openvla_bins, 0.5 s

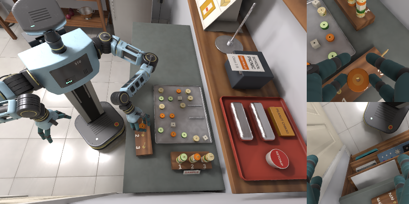R -461 119 755, -8 48 87, 41 -78 47, 112, tips 19 -66 131, 19 66 131, -19 66 131, -19 -66 131. L -50 133 860, 48 68 55, -51 73 -45, 21, tips 19 19 130, 19 -18 130, -19 -23 131, -19 24 131. Base. Camera 1027, 8 -48 -87

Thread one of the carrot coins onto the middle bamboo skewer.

128 128 128 128 128 128 255 128 128 128 128 128 128 128 128 128 128 128 128 130 139 143 128 128 128 47 128 128 128 128 128 128 128 128 128 128 128 128 128 128 128
